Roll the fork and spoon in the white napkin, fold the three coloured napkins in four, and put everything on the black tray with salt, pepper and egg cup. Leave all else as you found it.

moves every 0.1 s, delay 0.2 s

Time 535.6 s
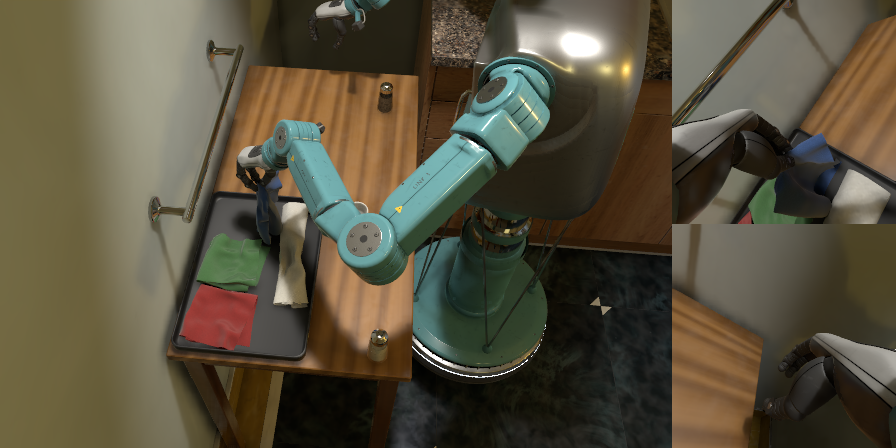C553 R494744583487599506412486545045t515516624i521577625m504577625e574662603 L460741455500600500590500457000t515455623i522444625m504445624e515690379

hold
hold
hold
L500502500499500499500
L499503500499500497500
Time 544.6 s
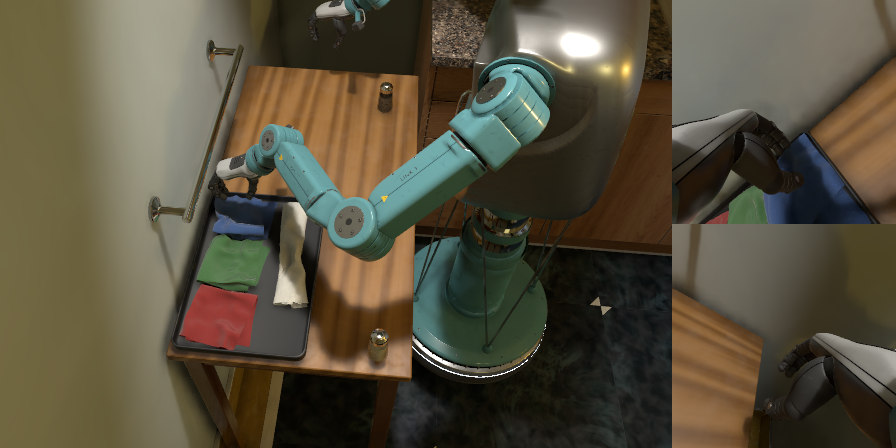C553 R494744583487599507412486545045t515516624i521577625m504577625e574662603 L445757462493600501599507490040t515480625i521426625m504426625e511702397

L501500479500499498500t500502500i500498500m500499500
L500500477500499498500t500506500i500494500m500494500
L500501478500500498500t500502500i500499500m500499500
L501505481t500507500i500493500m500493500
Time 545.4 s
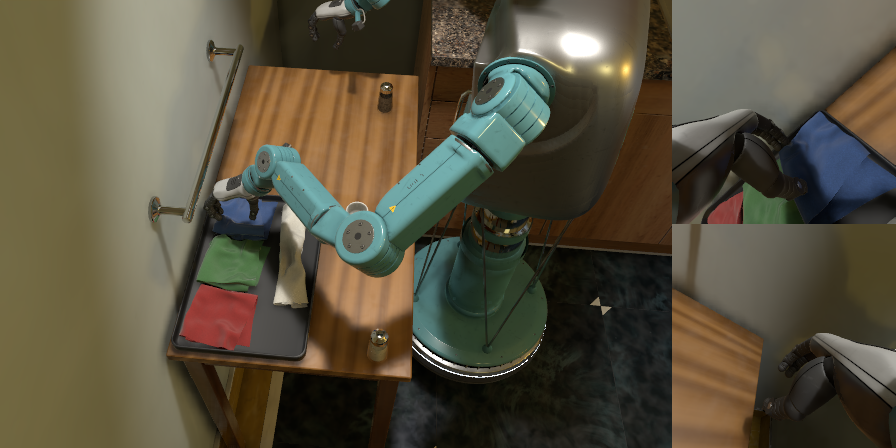C553 R494744583487599506412486545045t515516624i521577625m504577625e574662603 L445759448497600500599503490059t515490625i521416626m504416625e514699387

L500511499m500499500
L500510500i500499500
L501511500
L500509500
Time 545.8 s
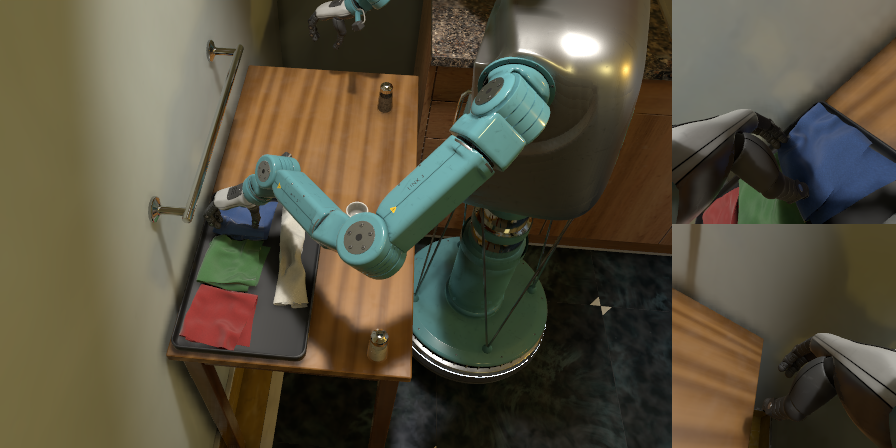C553 R494744583487599507412486545045t515516624i521577625m504577625e574662603 L445763446497600500600503491066t515494625i521413625m504413625e515700387

L500506500
L500503500
hold
hold
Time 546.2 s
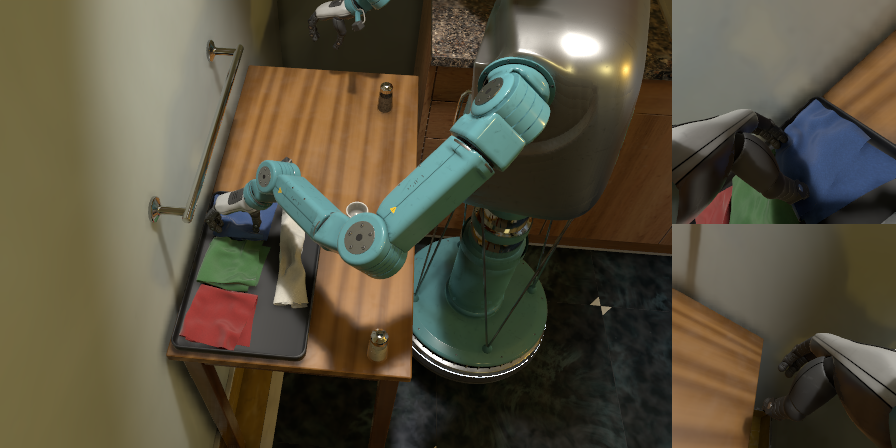C553 R494744583487599507412486545045t515516624i521577625m504577625e574662603 L445767446497600500600503491066t515494625i521413626m504413625e515701388

hold
L500503501
L500508500
L500510500500500499500
L500508500
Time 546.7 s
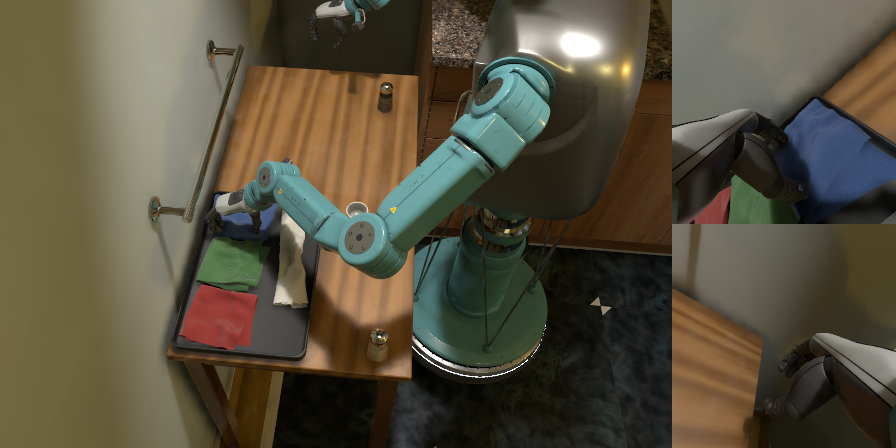C553 R494744583487599507412486545045t515516624i521577625m504577625e574662603 L445767446497600500600503491066t515494625i521413626m504413625e515702388

Lt501500500
hold
hold
hold
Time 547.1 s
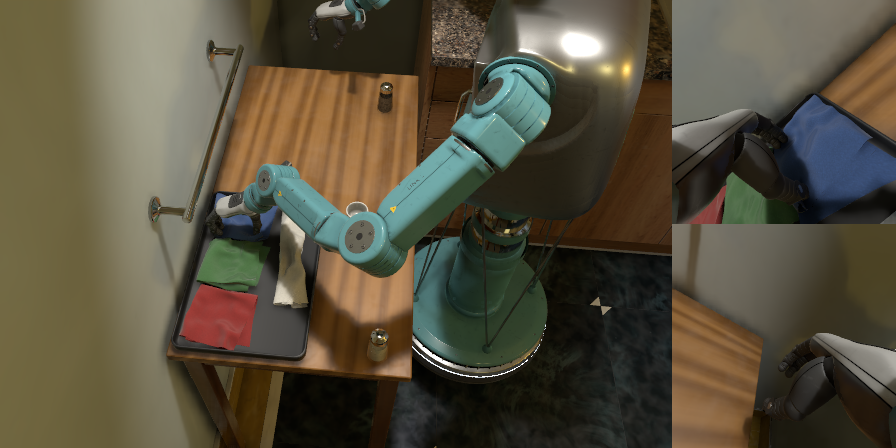C553 R494744583487599506412486545045t515516624i521577625m504577625e574662603 L445770447498600500600502491066t514494625i521413625m504413625e515702389

hold
Lt502499500
hold
Li499500500
Lt503499500
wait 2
L501500499
L501496500
L500490500i501500500
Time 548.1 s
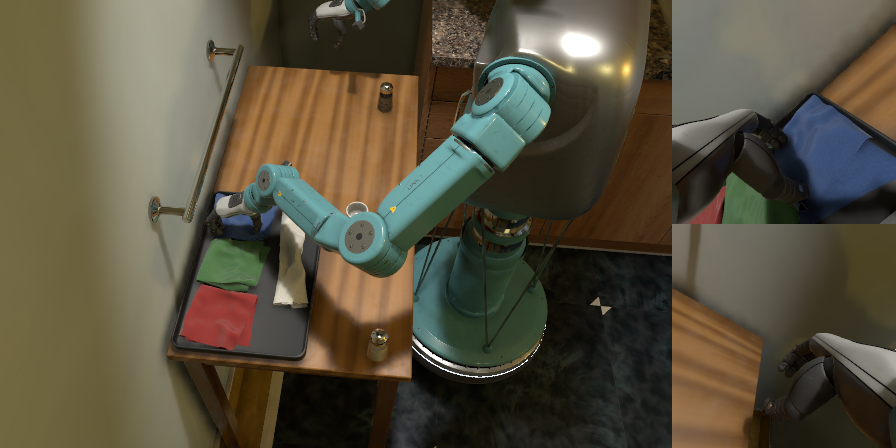C553 R494744583487599506412486545045t515516624i521577625m504577625e574662603 L445770447498600500600502490066t515494624i521413625m504413625e515703389

L500484502500500501500t500498500
L501484504t499499500i501501500
L501486508t498499500i500502500m500502500
L501487511t499496500i500502500
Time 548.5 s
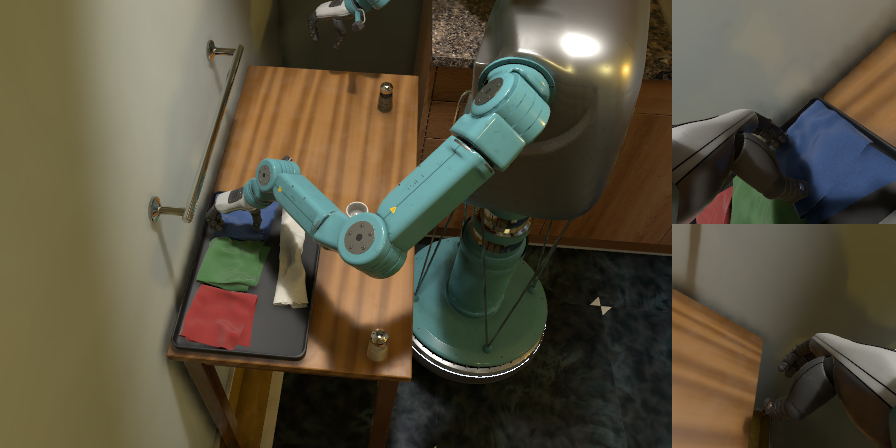C553 R494744583487599507412486545045t515516624i521577625m504577625e574662603 L445765447497600500600503490065t517493624i521413625m504413625e515701388

L501488513t499499500m500502500
L502489513t500496500i500502500
L502490513t499500500i499500500
L502491511i500501500m500501500
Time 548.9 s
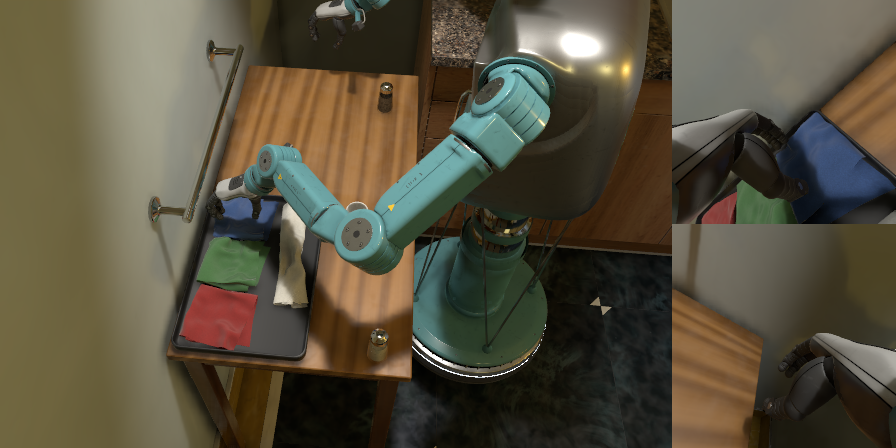C553 R494744583487599507412486545045t515516624i521577625m504577625e574662603 L446759452497600500600503491061t515490624i521415625m504415625e514701390

L501493508t500501500
hold
hold
L500500500
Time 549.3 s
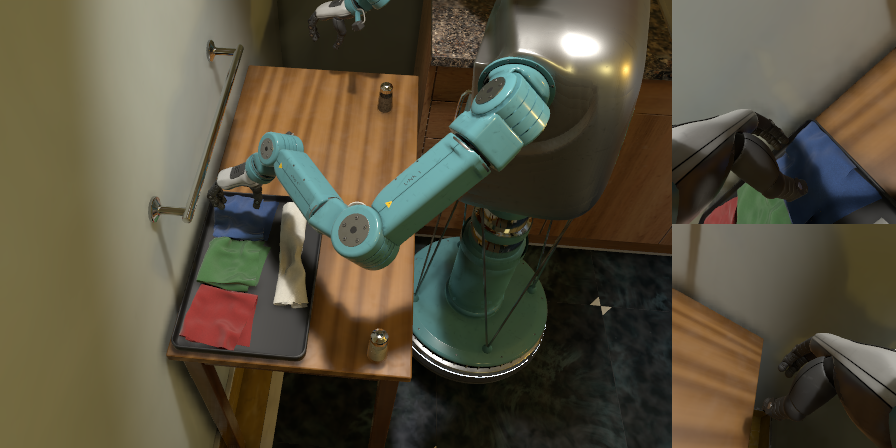C553 R494744583487599507412486545045t515516624i521577625m504577625e574662603 L447757456497600500600503491060t515490624i521416625m504415626e513701392

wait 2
L502498503500501500500
L505496506501502500500t500501500i500499500m500499500
L510492511501504500500
L514489514500505500500t500502500
L518485519500506500500i500499500m500499500
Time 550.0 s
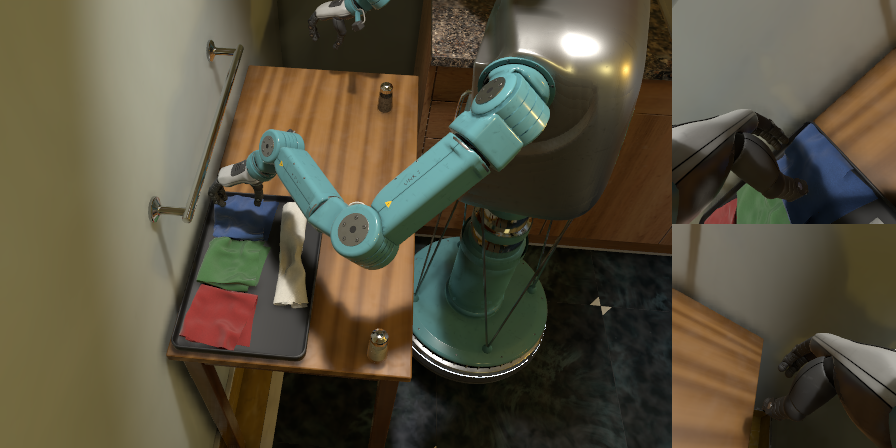C553 R494744583487599507412486545045t515516624i521577625m504577625e574662603 L448756457497600500599503489060t515490624i521416625m504415626e512701392

L520483523500507500500t500502500i500499500m500499500e496496503
L522483525500508500500i500499500m500499500
L522484525500508500500i500498500m500499500
L524488527500509500500t500501500i500499500m500499500
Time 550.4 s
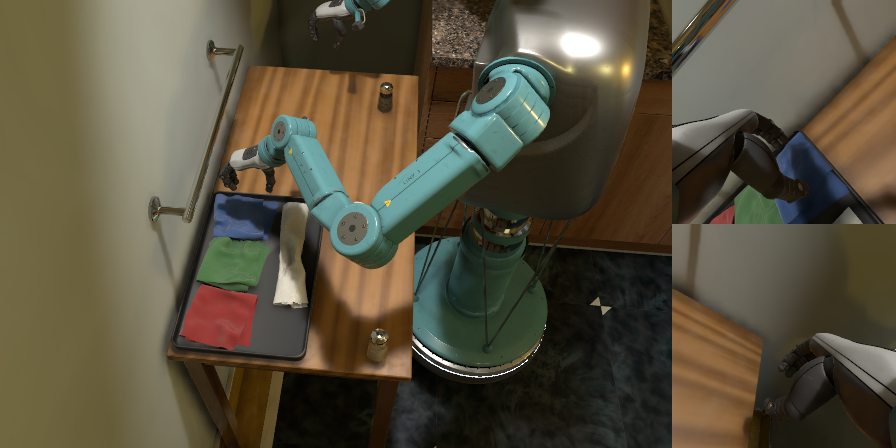C553 R494744583487599507412486545045t515516624i521577625m504577625e574662603 L455750464497600501598503481063t515492624i521414625m504414625e512700392

L525490529500509500500t500501500i500499500m500499500
L526493531500509500500
L527496533500510500500t500501500i500499500m500499500
L527497534500510500500e495504520
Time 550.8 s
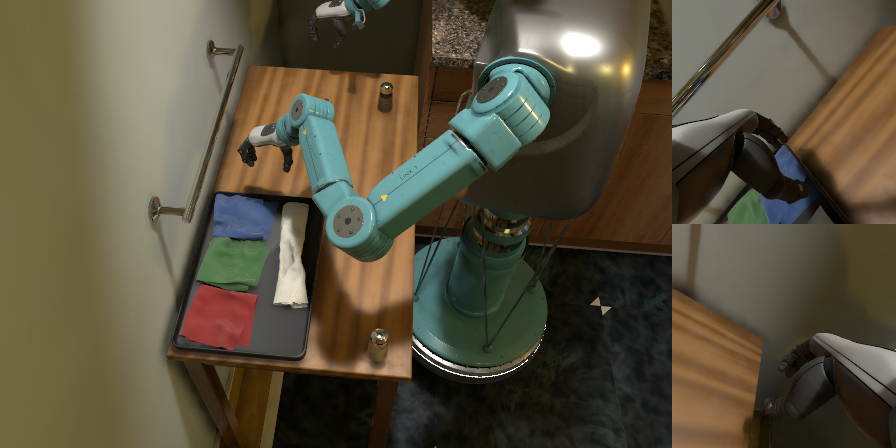C553 R494745583487599507412486545045t515516624i521577625m504577625e574662603 L465744475497600501595504469065t515493624i521413626m504413625e510701396

L527497533500510500500t500501500m500499500
L528496533500510500500
L528496533500510500500t500501500i500499500m500499500
L527497533500510500500
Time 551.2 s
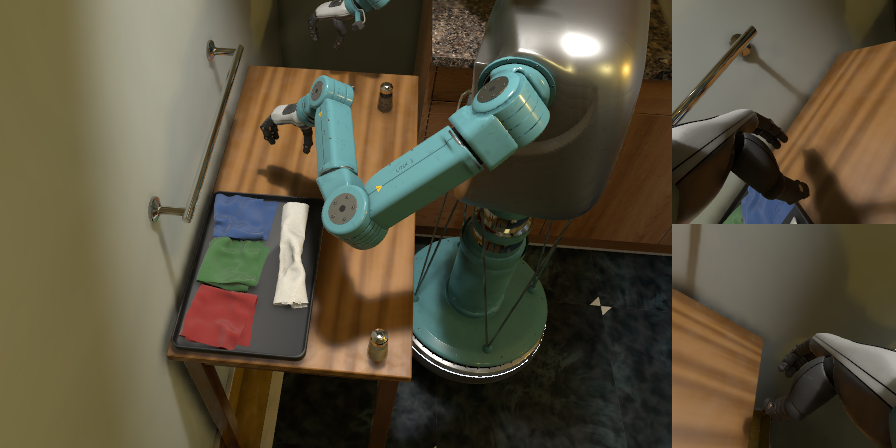C553 R494745583487599507412486545045t515516624i521577625m504577625e574662603 L476743489496600502589504455066t515494624i521412626m504412625e509703405

L527497533500510499500t500501500m500499500
L528497533500509499500
L528497533501509500500t500501500i500499500e499501528
L528497533501510500500
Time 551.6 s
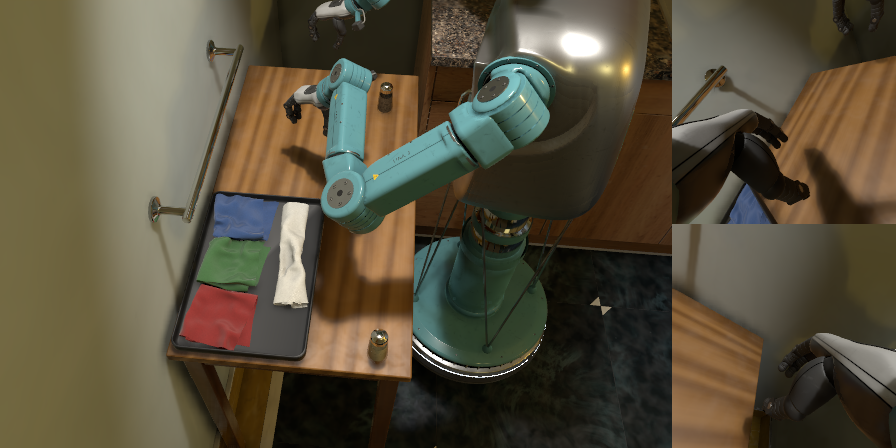C553 R494744583487599507412486545045t515516624i521577625m504577625e574662603 L488741503497600502582504443068t515494624i521412626m504412625e508705415

L527497533500510500500
L527498531500509500500
L527499529500509500500
L527500527500508499500
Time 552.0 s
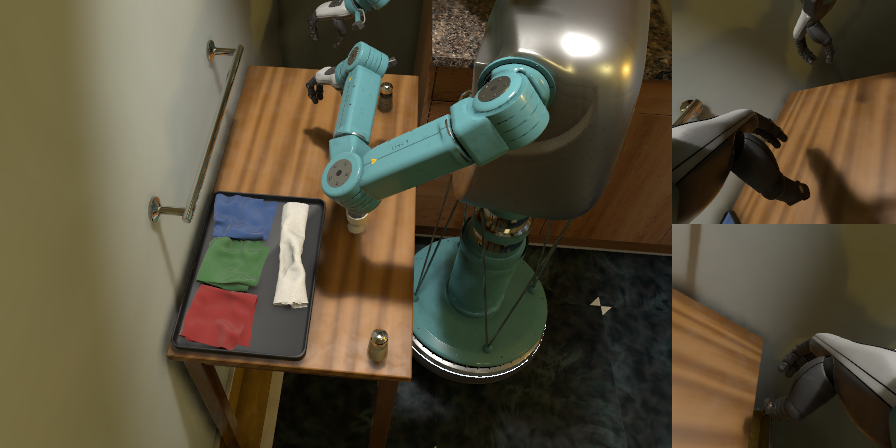C553 R494744583487599507412486545045t515516624i521577625m504577625e574662603 L501740519497600502572504431069t515495624i521411626m504411625e509706430

L527502525499508499500
L527502524499508499500
L527502524500507500500e507499524
L528502524500507500500e507498524
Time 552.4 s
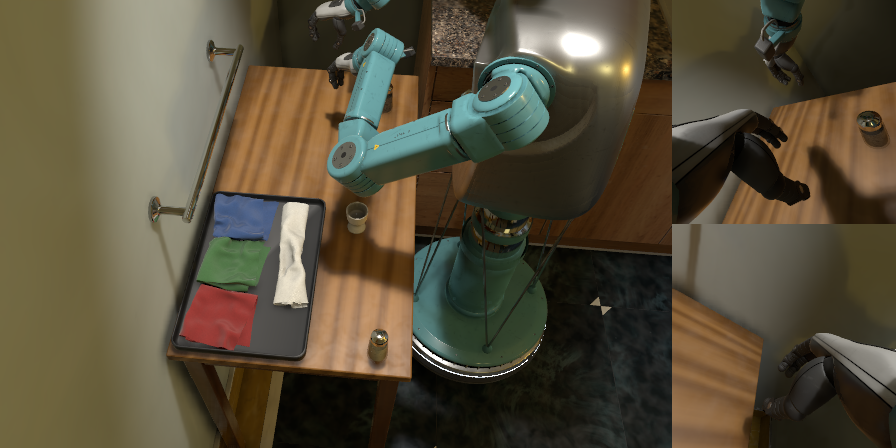C553 R494744583487599507412486545045t515516624i521577625m504577625e574662603 L511740529498600502565502424069t515495624i521411626m504411625e511707438

L527502524500507499500
L526503524499507499500e508496523
L525504522499507499500e503489523
L521506519500505500500e499486520
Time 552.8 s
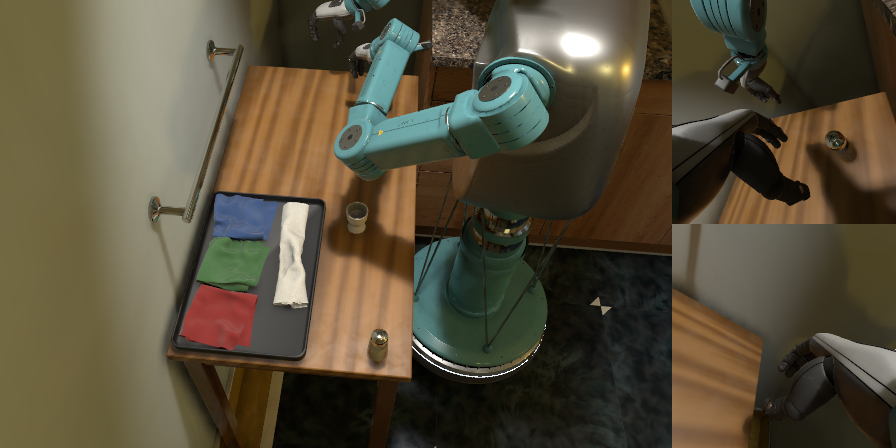C553 R494745583487599507412486545045t515516624i521577625m504577625e574662603 L522741539499600501556502417069t515495624i521411626m504411625e515707449

L516508515500503500500e500488516
L512510511500502499500e503494511
L508510508
L505508504
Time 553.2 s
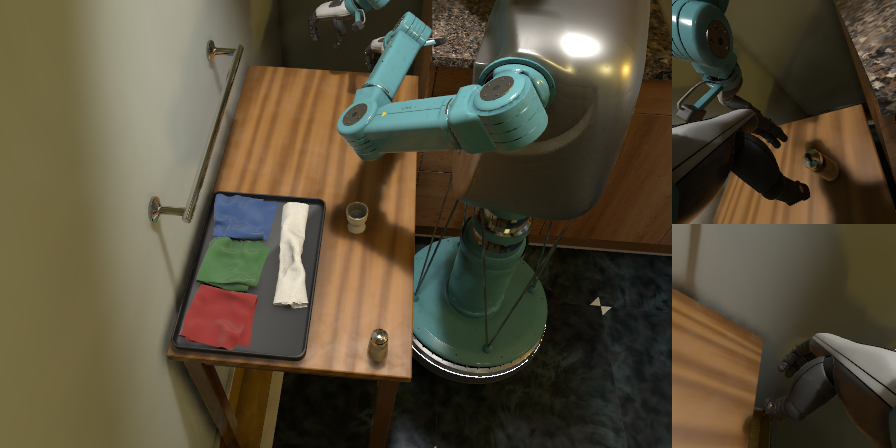C553 R494745583487599507412486545045t515516624i521577625m504577625e574662603 L531744547499600500550500413069t515495624i521411626m504411625e516702457

L503505502
hold
hold
hold
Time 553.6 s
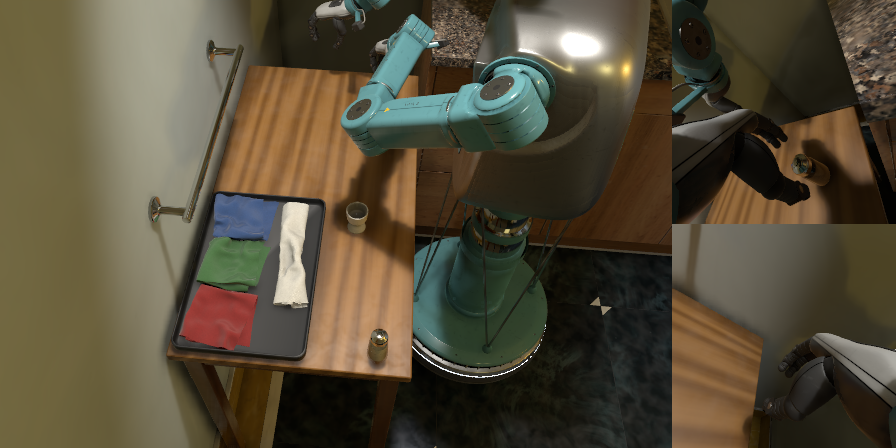C553 R494745583487599506412486545045t515516624i521577625m504577625e574662603 L534747549500600500549500413069t515495624i521411626m504411625e517702459

L500503501
L500506501
L501509501t500496500i500502500m500502500
L501512501t500499500
L501513501t500497500m500501500
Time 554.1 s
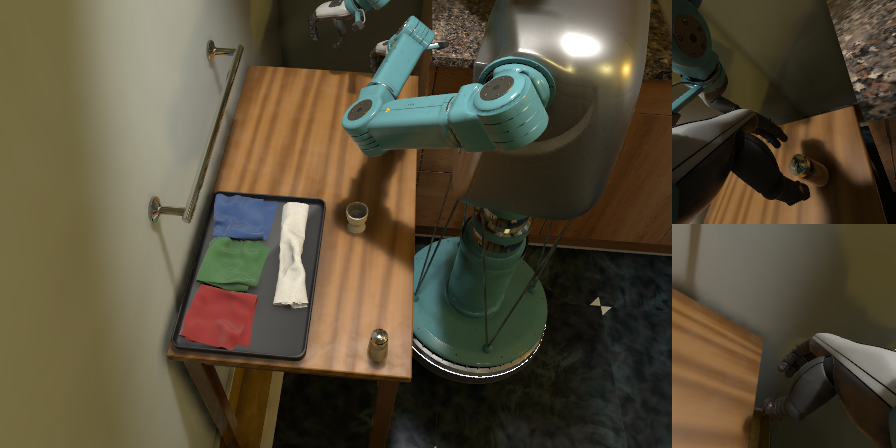C553 R494744583487599506412486545045t515516624i521577625m504577625e574662603 L534748549500600500549500413069t515495624i521411626m504411625e518703459

L501513501t500493500i500504500m500503500
L501513500t500499500i500501500m500501500
L500514500t500496500i500503500m500503500
L500514500t500502500i500501500m500501500
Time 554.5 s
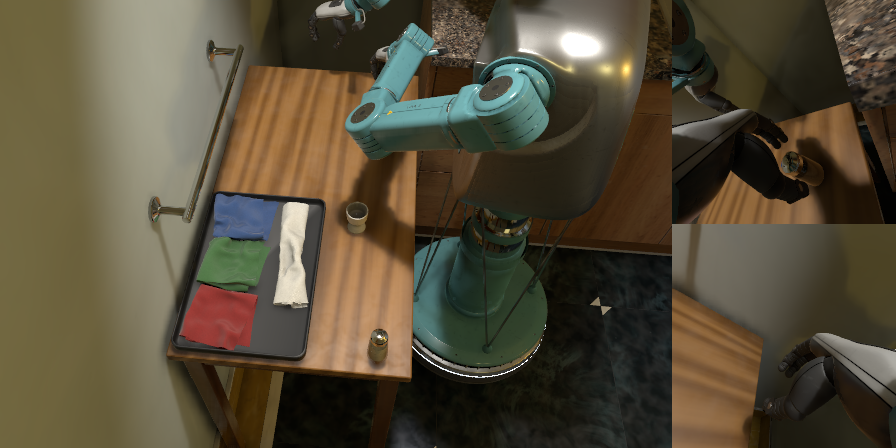C553 R494744583487599507412486545045t515516624i521577625m504577625e574662603 L534753550500600500549500413063t515491625i521413626m504413625e520705459

L500513500t500501500i499500500
L500510500i500501500
L500507500
L500504500
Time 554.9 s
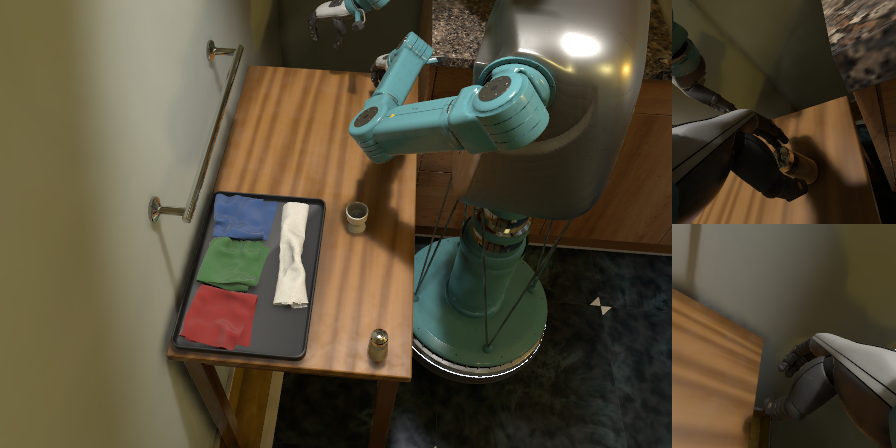C553 R494744583487599507412486545045t515516624i521577625m504577625e574662603 L535759550500600500549500413060t515490625i521415626m504415625e521707459

hold
hold
Lt500498500i500503500m500503500
Lt500492500i500508500m500509500
Lt500489500i500512500m500512500
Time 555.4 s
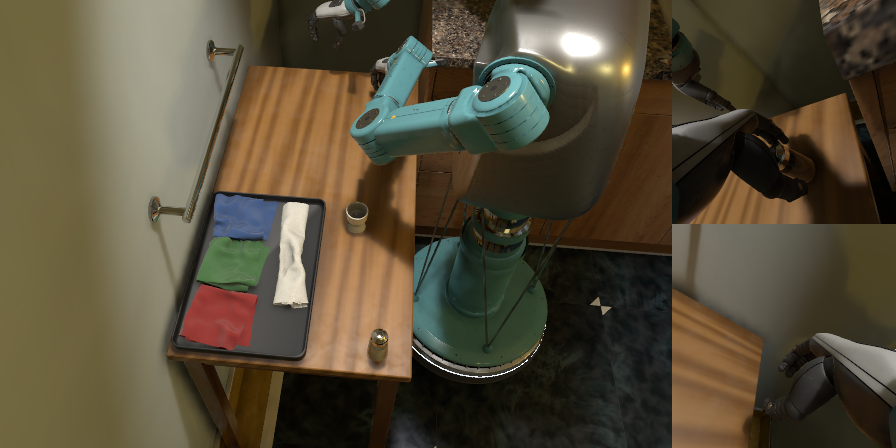C553 R494744583487599507412486545045t515516624i521577625m504577625e574662603 L535761550500600500549500413060t515491625i521416626m504415625e522708459

Lt500489500i500512500m500512500
Lt500489500i500511500m500512500
Lt500491500i500506500m500506500
Lt500500499i500502499m500501499
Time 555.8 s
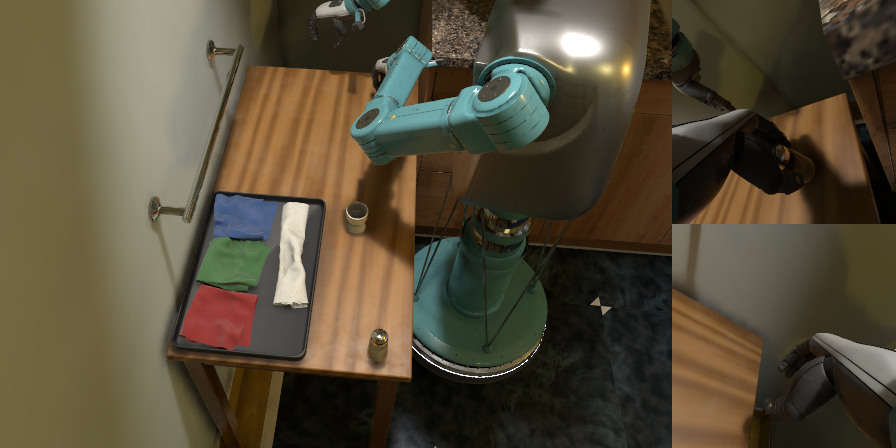C553 R494744583487599506412486545045t515516624i521577625m504577625e574662603 L535761550500600500549500413036t515480625i521429626m504428626e522708459

Lt501495498i500504498m500502498
Lt501489497i499508498m500504498
Lt501488498
Lt500490498i499506499m500504499
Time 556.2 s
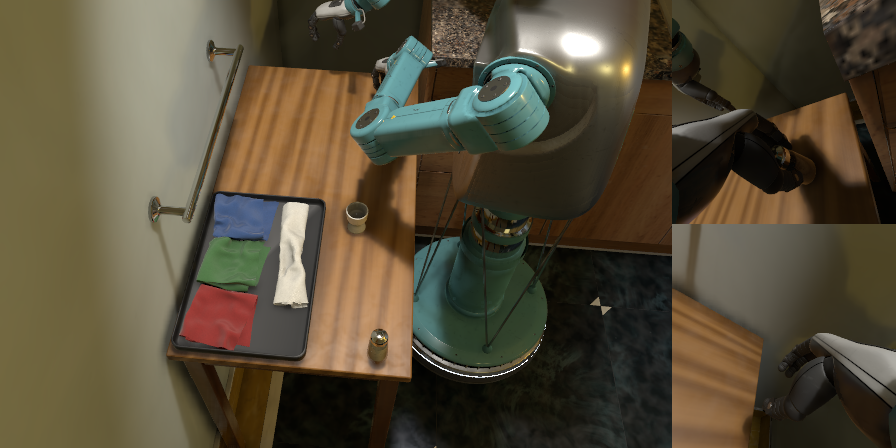C553 R494745583487599506412486545045t515516624i521577625m504577625e574662603 L535761550500600500549500413031t515478624i521433625m504431625e522708459

hold
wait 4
L500498500
L500495500
L499490499e494494501
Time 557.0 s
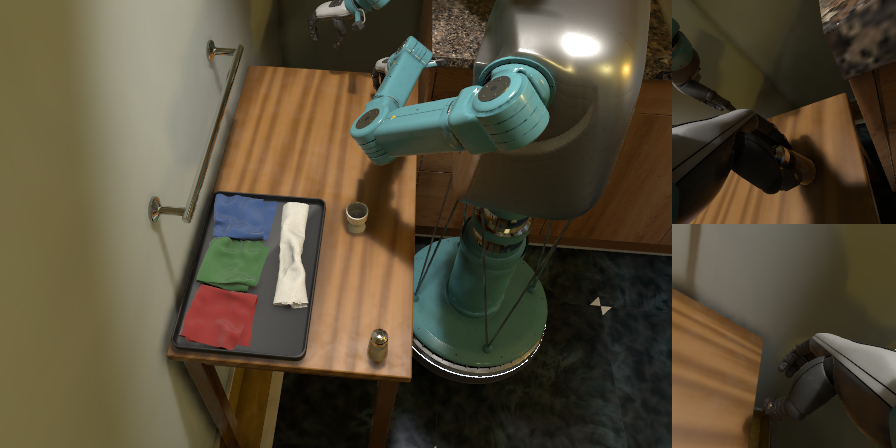C553 R494744583487599506412486545045t515516624i521577625m504577625e574662603 L535761550500600500549500413030t515477624i521433625m504431625e522708459

L498486498500500501500
L497482496
L495481493t500489498i500508498m500505499
L490480488499498500500t501487497
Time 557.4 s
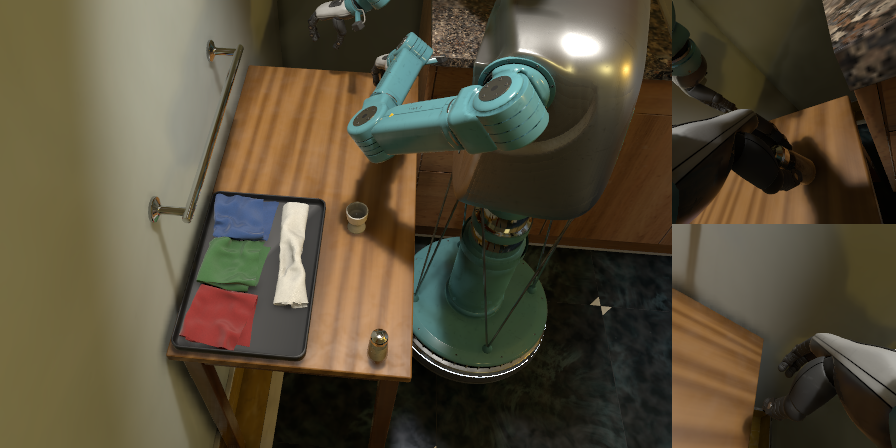C553 R494745583487599506412486545045t515516624i521577625m504577625e574662603 L534757549500600500549501413030t515477624i521433625m504431625e520706459

L485481482499497500500t501486497i500509498m500506499
L481482477500497500500
L479483474500497500500t501484497i500510498m501507498
L478484472500496500500e482492474
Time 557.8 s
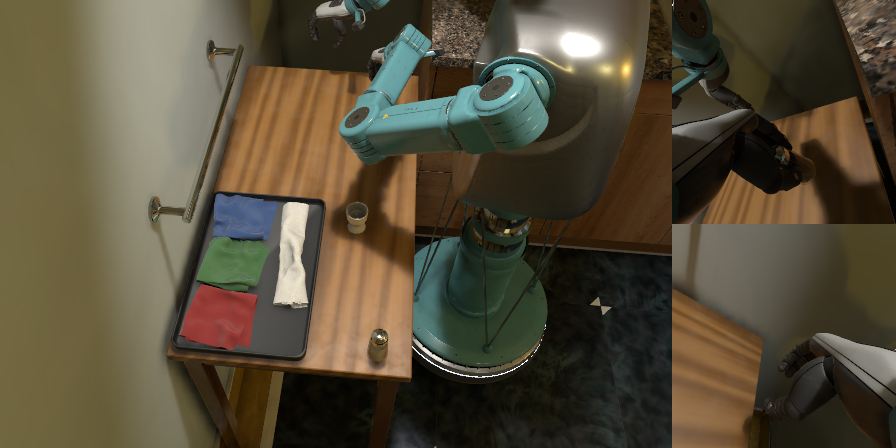C553 R494744583487599506412486545045t515516624i521577625m504577625e574662603 L530749544499600500551500414029t515477624i521433625m504431625e516704455

L478485471500496500500
L477488468499495500500
L477492465499495500500
L476495462499494500500
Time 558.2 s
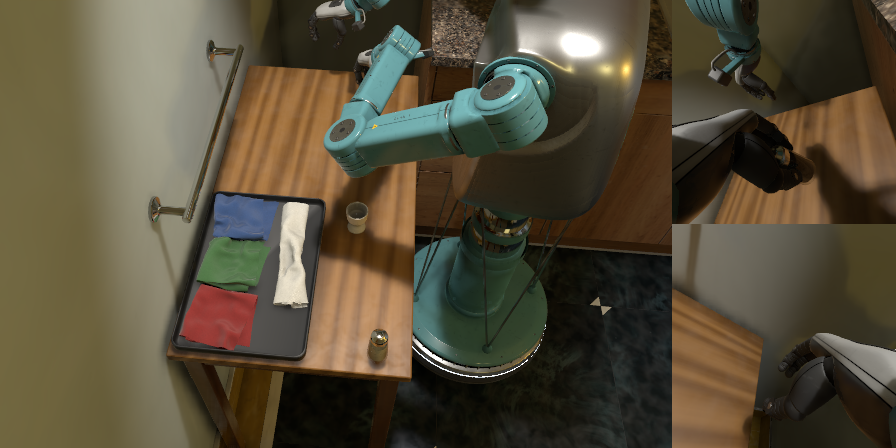C553 R494745583487599506412486545045t515516624i521577625m504577625e574662603 L521743533499600501556501417029t515477624i522434626m504431626e508701444

L476497460500494500500e492495459
L477499458500493500500e494494457
L477499458500493500500e496493457
L477499458499493500500
